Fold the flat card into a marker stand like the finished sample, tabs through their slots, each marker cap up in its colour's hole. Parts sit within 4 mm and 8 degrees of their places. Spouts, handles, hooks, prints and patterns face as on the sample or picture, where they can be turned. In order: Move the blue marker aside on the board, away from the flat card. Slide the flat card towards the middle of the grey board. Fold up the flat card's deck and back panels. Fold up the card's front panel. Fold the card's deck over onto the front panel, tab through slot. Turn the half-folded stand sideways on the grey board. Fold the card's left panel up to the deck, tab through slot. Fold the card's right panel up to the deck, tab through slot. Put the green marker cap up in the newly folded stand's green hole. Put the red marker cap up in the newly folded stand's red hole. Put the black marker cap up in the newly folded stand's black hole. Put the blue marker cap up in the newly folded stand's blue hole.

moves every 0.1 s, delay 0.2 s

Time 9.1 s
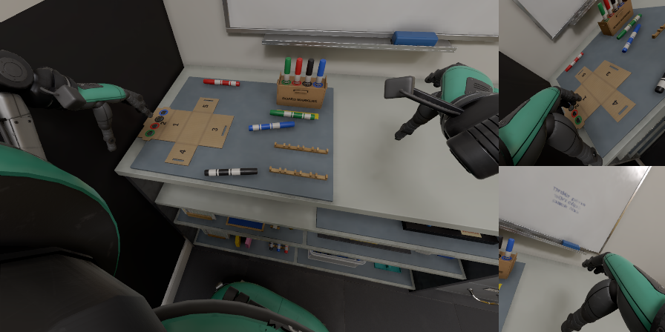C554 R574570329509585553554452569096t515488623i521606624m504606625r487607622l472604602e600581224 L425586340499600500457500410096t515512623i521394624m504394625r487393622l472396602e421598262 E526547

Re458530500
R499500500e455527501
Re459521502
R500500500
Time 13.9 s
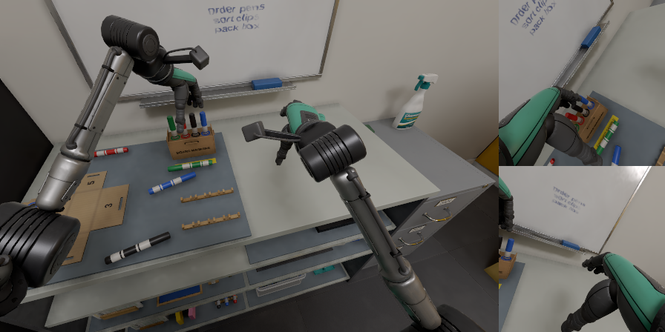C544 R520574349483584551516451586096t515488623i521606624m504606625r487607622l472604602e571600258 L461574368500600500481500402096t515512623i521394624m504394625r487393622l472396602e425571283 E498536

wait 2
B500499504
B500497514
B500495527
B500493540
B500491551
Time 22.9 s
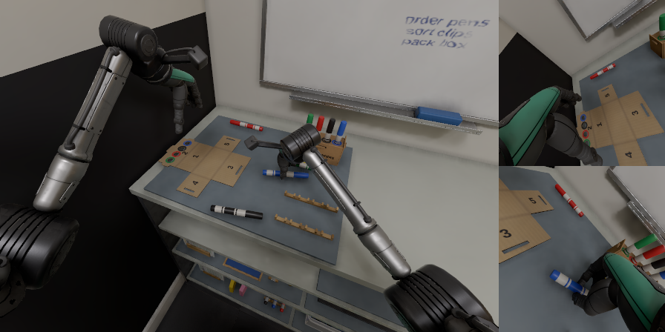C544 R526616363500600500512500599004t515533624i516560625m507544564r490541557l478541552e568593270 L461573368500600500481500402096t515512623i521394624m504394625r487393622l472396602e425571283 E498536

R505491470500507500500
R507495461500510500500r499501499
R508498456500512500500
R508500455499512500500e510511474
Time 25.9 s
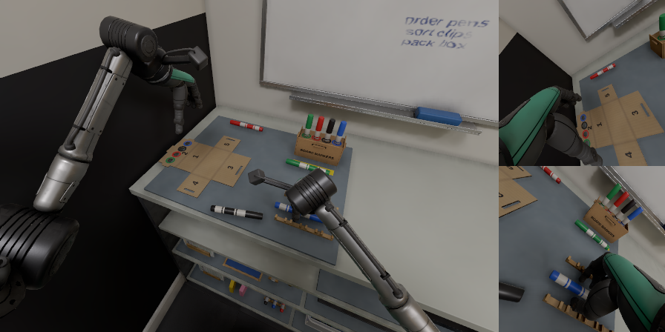C544 R533617330499600500540501592017t515524624i516570625m506543573r490541564l478539557e576602249 L461574368500600500481500402096t515512623i521394624m504394625r487393622l472396602e425571283 E498536

Rr500500502l501500502
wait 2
R500496500l500500501 L501503501
R500491500 L502509502500499500500
R500483500 L503518505500498500500
R500477500 L505526508500497500500
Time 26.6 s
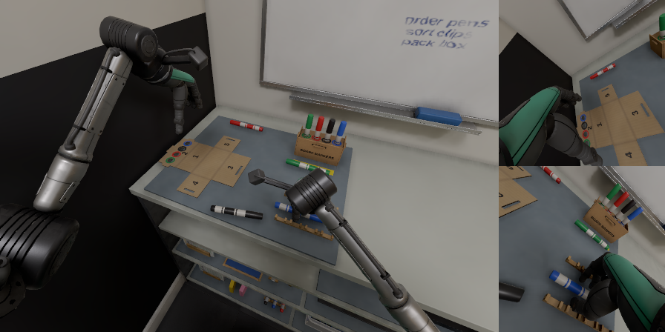C544 R533617330500600500540501592017t515524624i515570625m506543574r490541566l479539559e575602249 L461574369500600500481500402096t515512623i521394624m504394625r487393622l472396602e425571283 E498536

R500473500 L506532510500497500500
R500474500 L507536511500496500500
R500480500 L507537511501496500500
R500488500 L507537511501496500500
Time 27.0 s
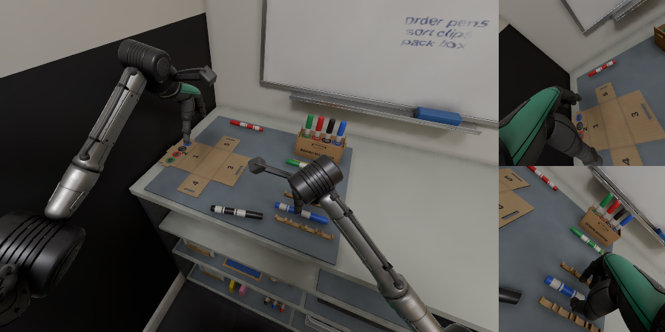C544 R533606330499600500540500592017t515524624i515570625m506543574r490540566l478539560e573601254 L463586372500600499486499401096t515512623i521394624m504394625r487393622l472396602e428576281 E498536

R500494499 L507534510501496500500
L506530509500497500500
L504522506500498500500
L502512504
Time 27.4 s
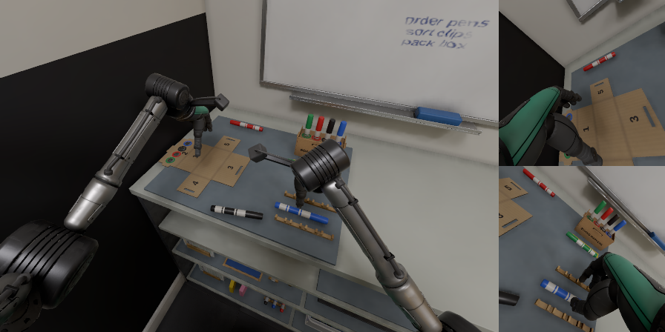C544 R533602330499600500540500592017t515524624i515570625m506543574r490540566l478539560e573600256 L466601377500600500492500400096t515512623i521394624m504394625r487393622l472396602e432579280 E498536

L501505501501499500500
hold
hold
hold
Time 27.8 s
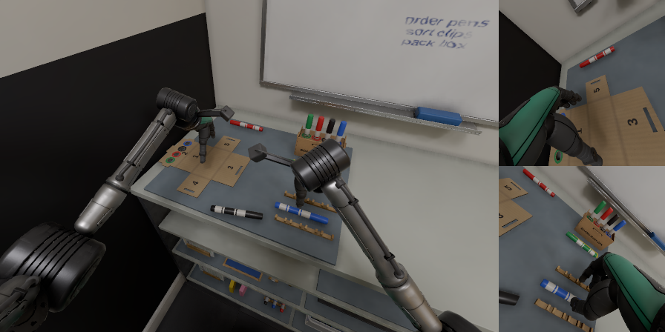C544 R533602330500600500540500592017t515524624i515570625m506543574r490540566l478539560e573600256 L467606378500600500493500400096t515512623i521394624m504394625r487393622l472396602e433579279 E498536

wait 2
L499503500
L499508500
L499514501
L500517501
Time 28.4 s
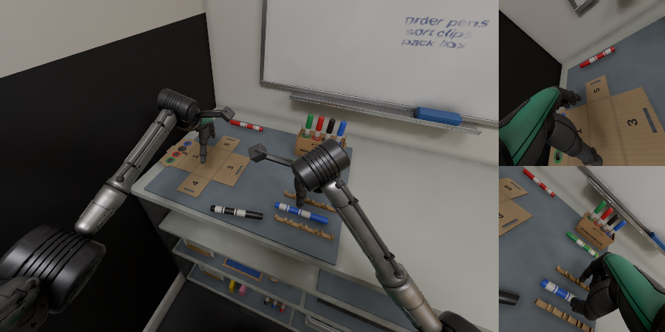C544 R533602330500600500540500592017t515524624i515570625m506543574r490540566l478539560e573600256 L467607378500600500493500400096t515512623i521394624m504394625r487393622l472396602e432580279 E498536

L500517500
L500514500
L500509500
L500506500
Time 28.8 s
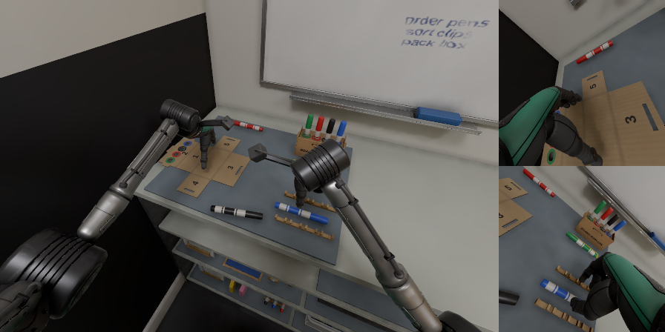C544 R533602330500600500540500592017t515524624i515570625m506543574r490540566l478539560e573600256 L467614378500600500493500400096t515512623i521394624m504394625r487393622l472396602e433582278 E498536

hold
hold
hold
hold
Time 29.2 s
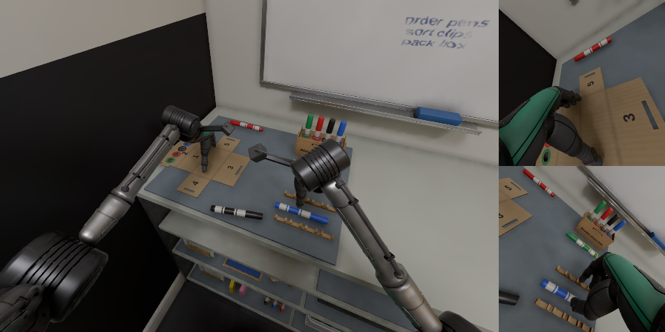C544 R533602330500600500540500592017t515524624i515570625m506543574r490540566l478539560e573600256 L467616378500600500494500400096t515512623i521394624m504394625r487393622l472396602e433582277 E498536

hold
L500501500
L500503500
L500504499
L500504499
L501504500
L502504500
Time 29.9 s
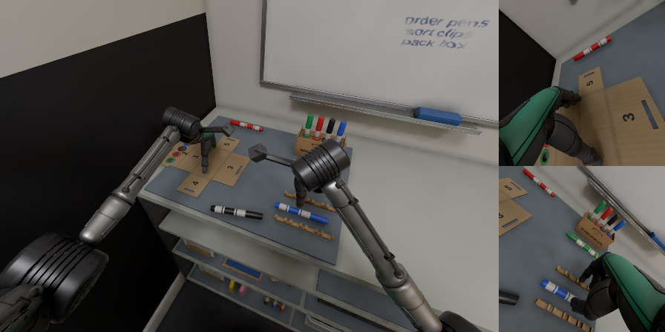C544 R533602330500600500540500592017t515524624i515570625m506543574r490540566l478539560e573600256 L467618378500600500493500400096t515512623i521394624m504394625r487393622l472396602e433582277 E498536

L505503498500499500500
L508503497500498499500
L514504495499497499500
L518504494499496500500
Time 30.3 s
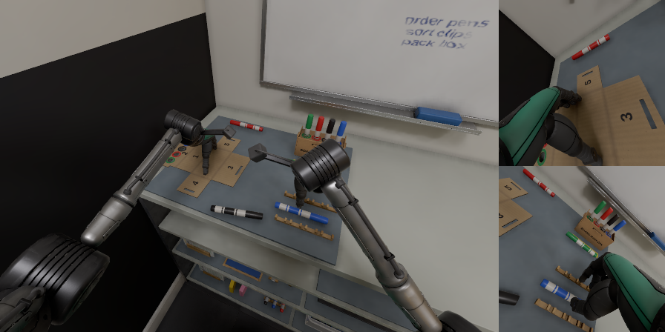C544 R533602330500600500540500592017t515524624i515570625m506543574r490540566l478539560e573600256 L467619378500600500494500400096t515512623i521394624m504393625r487393622l472396602e434583277 E498536

R500500501 L520504493499496500500
L520504493499496500500m502502501
L520504494499496500500m502503501
L520504493499496500500
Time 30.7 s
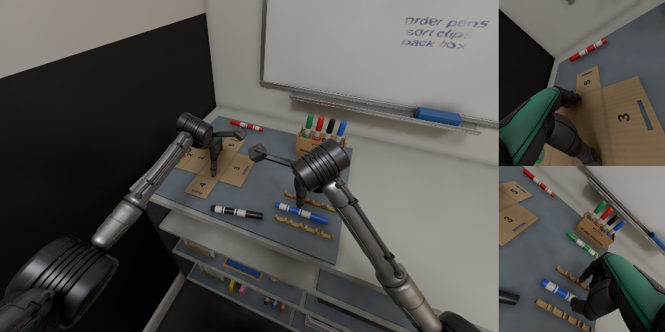C544 R533602330500600500540500592017t515524624i515570625m506543574r490540566l478539560e573600256 L474619377500600501499501400096t514512623i521394624m503392625r487393622l472396602e437584277 E498536

L520504493499496499500t502501500m502504501
L520504493499496499500
L519505494499496500500t503500500
L519505494498496500500m501504501
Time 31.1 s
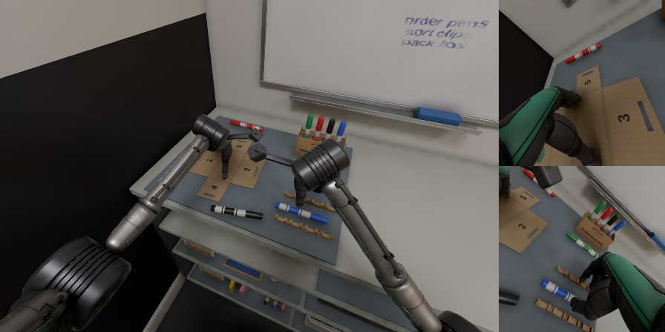C544 R533602330500600500540500592017t515524624i515570625m506543574r490540566l478539560e573600256 L482619374500600501505501400096t514512623i521394624m504392625r487393622l472396602e442585277 E498536

L519505494498496500500
L518505494499496500500
L514505495499497500500m501505502
L510504496498498499500
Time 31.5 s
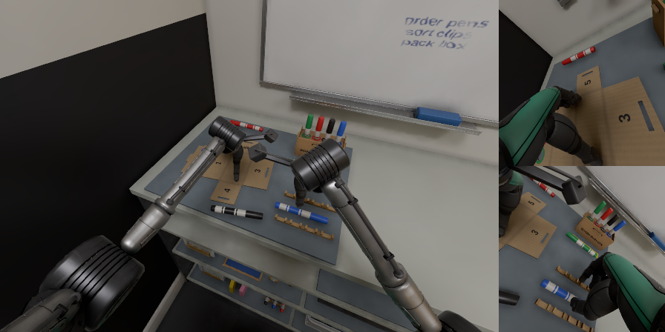C544 R533602330500600500540500592017t515524624i515570625m506543574r490540566l478539560e573600256 L490619372500600501512501401096t515513623i521394624m504392625r487393622l472396602e448585277 E498536

Lt503499501
L502505498t503500500
Lt503500500m502506501
Lt502500500
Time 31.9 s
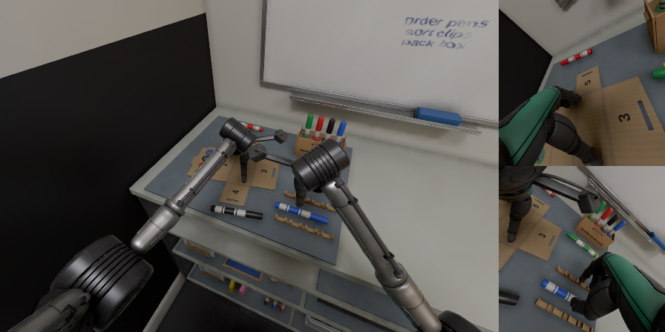C544 R533602330500600500540500592017t515524624i515570625m506543574r490540566l478539560e573600256 L493619371500600501515501401096t516512623i521394624m503392625r487393622l472396602e450584277 E498536

Lt501499500
L500502499m502507501
L500498499
L500490499t499499501
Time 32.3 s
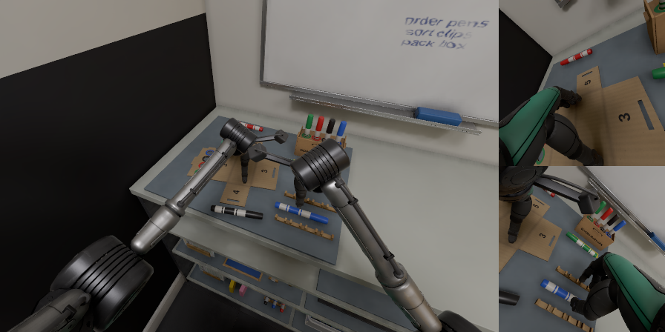C544 R533602330500600500540500592017t515524624i515570625m506543574r490540566l478539560e573600256 L493619371500600501515501401096t517513623i521394624m504393625r487393622l472396602e450585277 E498536

L500482500
L500477500t498500500m499497500e495491508
L500478500t499500500m499495499e492489510
L499483500e494491507
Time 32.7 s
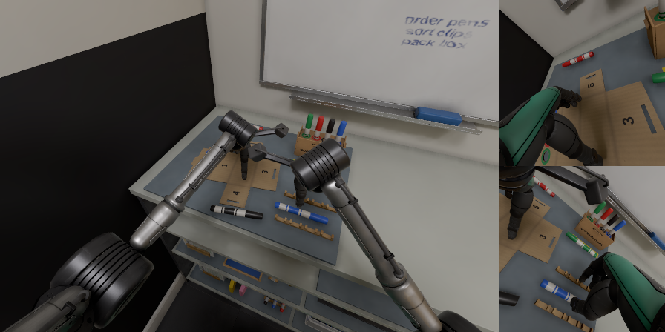C544 R533602330500600500540500592017t515524624i515570625m506543574r490540566l478539560e572600256 L494613371501600500514500401096t516512623i521394624m505398626r487393622l472396602e449583278 E498536

L500489500e498495504
Lm499499500
hold
hold
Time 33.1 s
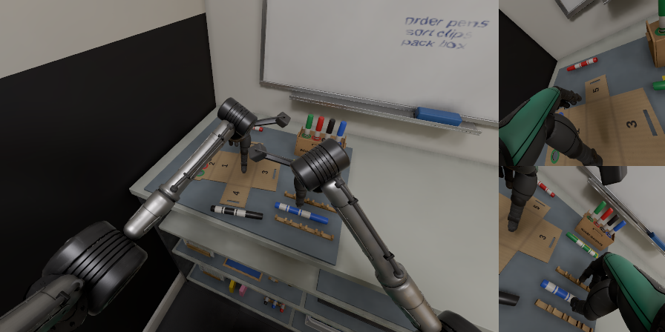C544 R533602330500600500540500592017t515524624i515570625m506543574r490540566l478539560e573600256 L494608371501600500515499401096t515512623i521394624m504394625r487393622l472396602e448580280 E498536

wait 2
Lm500501500
Li498500500m500517499r500508501l500501501
Li496500500m501544487r500538496l502520507
Li495500499m502557463r502563471l505552499
Lm502542455r502555450l507563472
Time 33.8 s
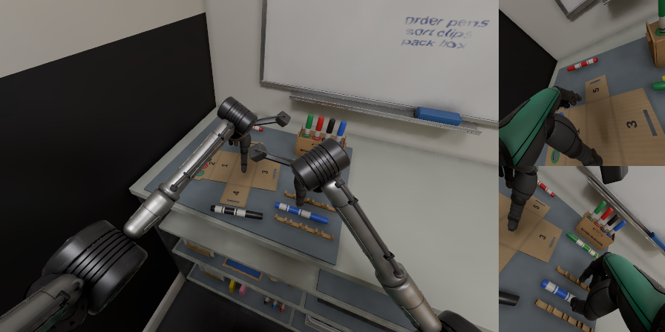C544 R533602330500600500540500592017t515524624i515570625m506543574r490540566l478539560e573600256 L493608371501600500515499401096t515512623i521394624m504397625r487395622l472396602e448580280 E498536

Lm502520467r502529451l505543452
Li499499500m501505486r501506472
Lm500502493l500500481
Lm500501494r501499497
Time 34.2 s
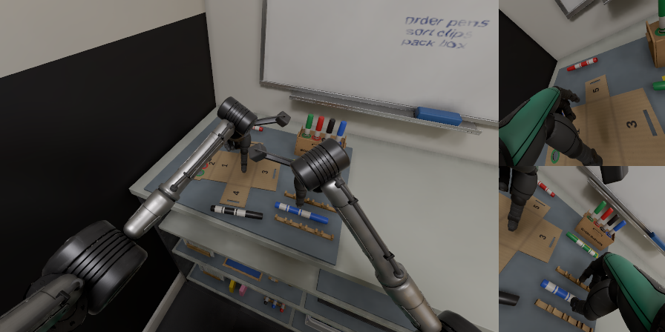C544 R533602330500600500540500592017t515524624i515570625m506543574r490540566l478539560e573600256 L493608371501600500515499401072t515512623i516395623m506454582r489460577l479461580e448580280 E498536

Lm500500496r500500498l501500498
Rt504501501i500504501m500500501
Rt529515498i500521500m500501514r500499504l501500501 Lr500500499
Rt548535485i501548491m498530546r499509534l500501516
